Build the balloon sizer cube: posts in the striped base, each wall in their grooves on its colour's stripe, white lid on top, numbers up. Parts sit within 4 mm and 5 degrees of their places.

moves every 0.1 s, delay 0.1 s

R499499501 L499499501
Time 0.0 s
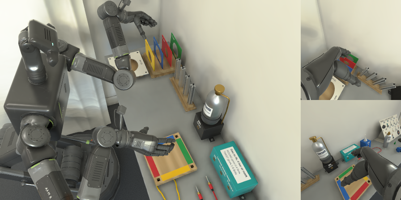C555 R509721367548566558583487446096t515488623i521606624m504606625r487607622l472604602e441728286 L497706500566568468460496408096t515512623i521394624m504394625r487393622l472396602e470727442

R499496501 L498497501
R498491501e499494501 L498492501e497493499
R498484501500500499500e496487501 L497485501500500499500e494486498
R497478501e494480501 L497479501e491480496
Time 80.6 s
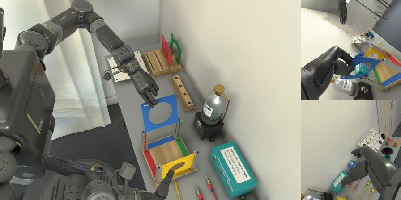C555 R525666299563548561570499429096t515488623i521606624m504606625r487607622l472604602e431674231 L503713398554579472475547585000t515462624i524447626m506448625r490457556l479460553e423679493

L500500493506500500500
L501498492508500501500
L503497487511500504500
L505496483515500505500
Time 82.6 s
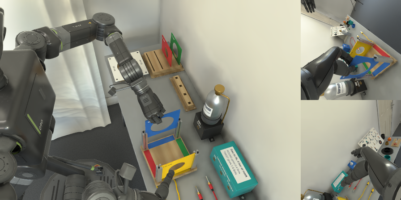C555 R525666298563548561570499429096t515488623i521606624m504606625r487607622l472604602e431674231 L507727386542591507472506596000t515462624i524447626m506448625r490457556l479460553e447685476

L499536501
L499532500
L499528500
L499522500
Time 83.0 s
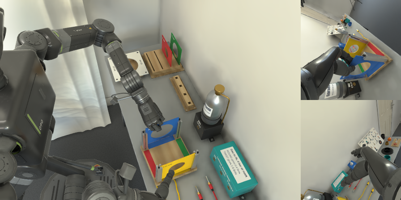C555 R525666298563548561570499429096t515488623i521606624m504606625r487607622l472604602e431674231 L507741386542591507472506596000t516462624i524447626m506448625r490457556l479460553e445692475

L499516501
L499510501
L499505501
hold
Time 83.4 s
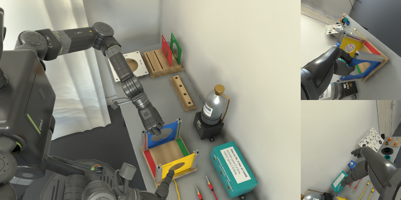C555 R525666299563548561570499429096t515488623i521606624m504606625r487607622l472604602e431674231 L506746386542591507472506596000t515462624i524447626m506448625r490457556l479460553e444694474

hold
Lt501493498i499503499m500504498l500501501
L499499501t501500500i500501500m500501500l500500501
Lt500501500i500499500m500499500l500499500
L498498501t500501500i500498500m500498500l500499500
L497494501t500502500i500497500m500497500
L495490500t500502500i500497500m500497500
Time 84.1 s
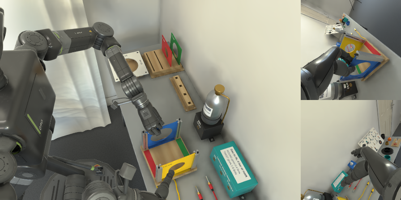C555 R525666298563548561570499429096t515488623i521606624m504606625r487607622l472604602e431674231 L506745386542591507472506596004t515464624i524445626m506446625r490457556l478460553e444694475

L493484501500499500500t500508500i500490500m500490500r500502503l501501502
L492480504500498500500t500510500i500489500m500488500r500501503l501502503
L494477512500495499500t500507500r500502506l501502503
L496478521500492499500l500500502
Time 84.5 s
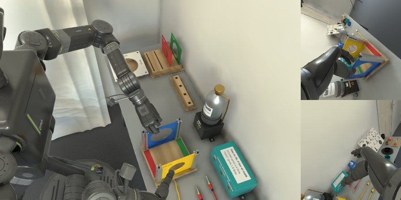C555 R525666298563548561570499429096t515488623i521606624m504606625r487607622l472604602e431674231 L503738388542590508469506595024t515473624i524434626m506434625r490458560l479462556e442691477

L500481532501488499500t500501500r500500504l501500502
L504485541502485498500r500500502e482486519
L508488548502482498500i500500499r500500502l501500502
L510489550502481497500r500500502
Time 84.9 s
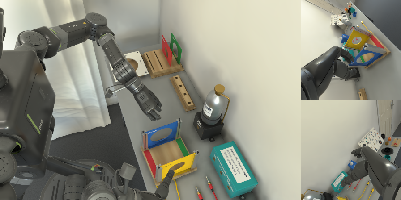C555 R525666299563548561570499429096t515488623i521606624m504606625r487607622l472604602e431674231 L505731404541589518450505587026t515474624i524433626m506433626r490459564l479462558e435686485

L510490551502481497500r500500502
L510492551503481498500l500499501
L510493552503480498500r500501501
L511495551503480498500
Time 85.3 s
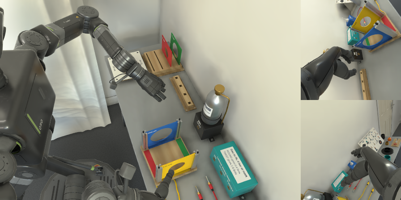C555 R525666299563548561570499429096t515488623i521606624m504606625r487607622l472604602e431674231 L508728426537587532429505570026t515474624i524433625m506433626r490459566l479461559e426682490

L511498552503481498500
L511499552503481498500
L511499552503480499500
L511499552503480499500e495495503
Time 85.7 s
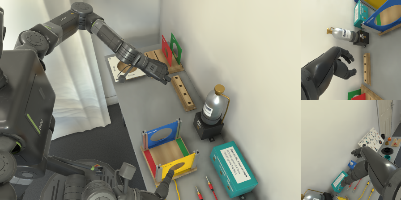C555 R525666299563548561570499429096t515488623i521606624m504606625r487607622l472604602e431674231 L512727447528585544412504548026t515474624i524433625m506433626r490460566l479461559e421680493

L512500552504481499500e497494503
L512501551504481499500
L512502552504481499500
L511504551503481499500
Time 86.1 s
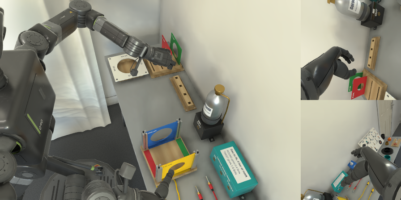C555 R525666299563548561570499429096t515488623i521606624m504606625r487607622l472604602e431674231 L517728470515582555403504522026t515474624i524433625m506433626r490460566l479461559e421679493

L511507551503481500500
L511510550504481500500
L512513550504481500500
L512514550504481500500
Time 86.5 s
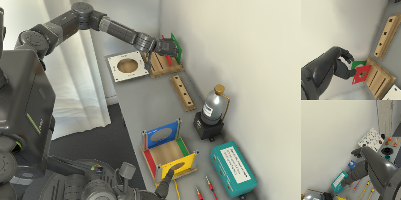C555 R525666299563548561570499429096t515488623i521606624m504606625r487607622l472604602e431674231 L520732491499580560400503495026t515474624i524433625m506433626r490460566l479461559e424682491

L510514548503482501500e518506490
L509515545503483501500
L506514539503487500500
L504514530502491500500
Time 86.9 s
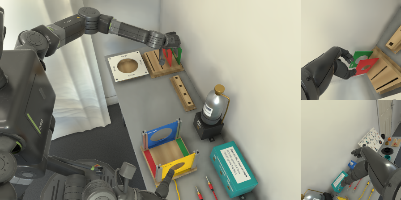C555 R525666299563548561570499429096t515488623i521606624m504606625r487607622l472604602e431674231 L523738510483577561404502471026t515474624i524433625m506433626r490460566l479461559e431685487

L501510520501495500500
L500507511501498499500
L498503505
hold
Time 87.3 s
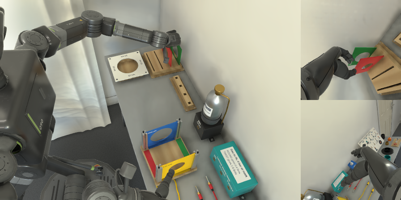C555 R525666299563548561570499429096t515488623i521606624m504606625r487607622l472604602e431674231 L523742516481577561406503467026t515474624i524433625m506433626r490460566l479461559e433686486

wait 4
L499499499
hold
hold
hold
L497506505t500495500i500504500m500506499
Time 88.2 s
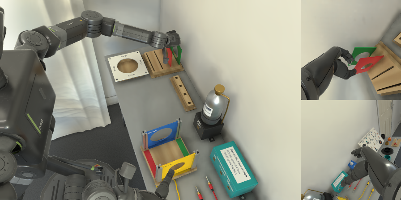C555 R525666299563548561570499429096t515488623i521606624m504606625r487607622l472604602e431674231 L523742516481577561406503467026t515474624i524433625m506433626r490460566l479461559e433686486

L495513511
L494516514m500505500
L496513512t500496500i500504500m500504500
L497510508t500496500i500504500m500504500
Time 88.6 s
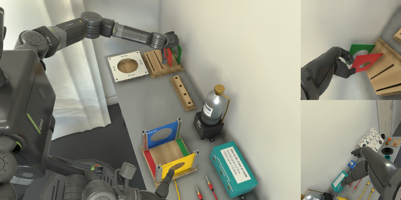C555 R525666299563548561570499429096t515488623i521606624m504606625r487607622l472604602e431674231 L521748521481577561406503467015t515469624i524437625m506439625r490460566l479461559e432688485

L498506505i500504500m500505500
L499502502t500496500i500504500m500504500
Lt500496500i500504500m500504500
Lt500496500i500504500m500505500
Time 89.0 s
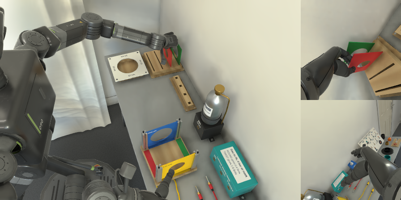C555 R525666299563548561570499429096t515488623i521606624m504606625r487607622l472604602e431674231 L521750522481577561406503467006t516464624i524442625m506444625r490460566l479461559e432689485

Lt499496500i500504500m500505500
Lt499499500i500504500m501500500
L499497500t500500499i500505500m500499499
L499492500t500496499i499501500m500503499
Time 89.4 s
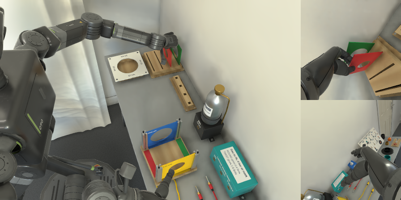C555 R525666299563548561570499429096t515488623i521606624m504606625r487607622l472604602e431674231 L521750522481577561406503467002t515463625i524446626m507446625r490460566l479461559e432689485

L499484500t501490497i499502498m499506498r500500498l500500499
L499477500t501484495i498504497m499508497r500500497l500500497
L499472498500501500500t501484494i499506497
L498472494500503501500t501485495m499508496r500500497l501499497
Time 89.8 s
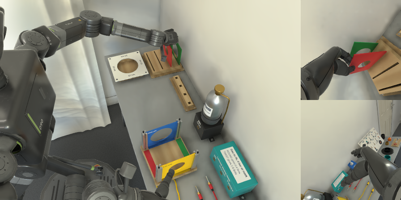C555 R525666299563548561570499429096t515488623i521606624m504606625r487607622l472604602e431674231 L521742522481577561405503467000t515461624i523446625m506447625r490460563l479461557e430686487

L496472488500506501500t501486495r500500497l501499498
L494475481500510501500i498506498l501499498
L493478474500514502500r500500497l500500498e482484512
L491481469499517503500
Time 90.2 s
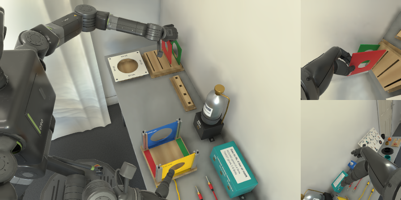C555 R525666299563548561570499429096t515488623i521606624m504606625r487607622l472604602e431674231 L520732515488576564402501481000t515461624i523446625m505447625r490460560l479460554e425681491

L490481466499519503500r500499497l500500498
L490483466499520503500
L491483465500520502500
L491482465500520502500r500499498l500499499
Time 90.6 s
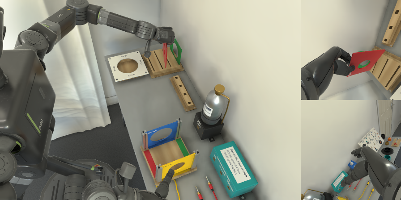C555 R525666299563548561570499429096t515488623i521606624m504606625r487607622l472604602e431674231 L517725501503576564400498508000t515461624i523446625m505448625r490459558l479460552e417675495

L491482464500520503500
L491482466500520503500
L491482466500520502500t500487495r499499499l500499499
L490482466501520502500
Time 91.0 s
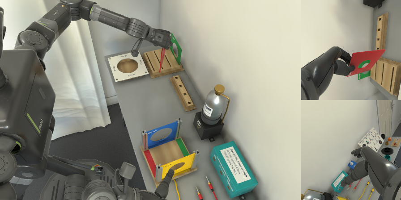C555 R525666299563548561570499429096t515488623i521606624m504606625r487607622l472604602e431674231 L514718487519576562407494536000t515461624i523446625m505448625r490458556l478459551e411671497

L491482465501520502500
L491482466501519503500
L491482466501520503500
L491483467501520502500
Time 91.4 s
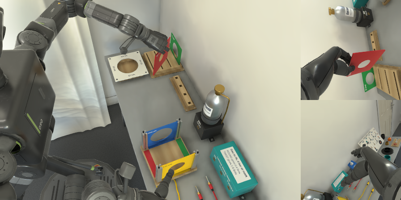C555 R525666299563548561570499429096t515488623i521606624m504606625r487607622l472604602e431674231 L511711472533576556421490560000t515461624i523446625m505448625r490458556l478458551e409668498

L492482466501520502500
L492483466501519502500
L492482466501520502500
L491483467502520502500
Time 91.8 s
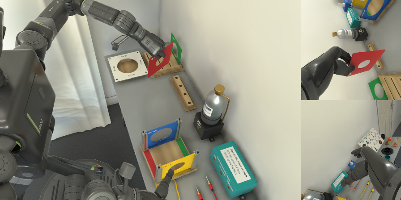C555 R525666299563548561570499429096t515488623i521606624m504606625r487607622l472604602e431674231 L508704458546576546441487580000t515461624i523446625m505448625r490458556l478458551e409667498

L491483466502520501500
L491484466502520501500
L492486466502520501500
L492490465502520501500e514497497
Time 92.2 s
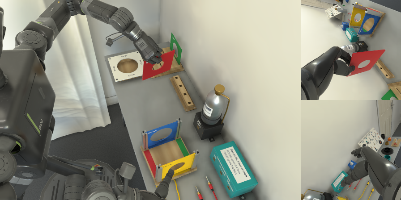C555 R525666299563548561570499429096t515488623i521606624m504606625r487607622l472604602e431674231 L505698443556575534467483593000t515461624i523446625m505448625r490458556l478458551e413667497

L492493465502519501500e516499496
L491496464502519501500
L491498464502520500500
L491499463502520500500t499487496m500508496r500499500
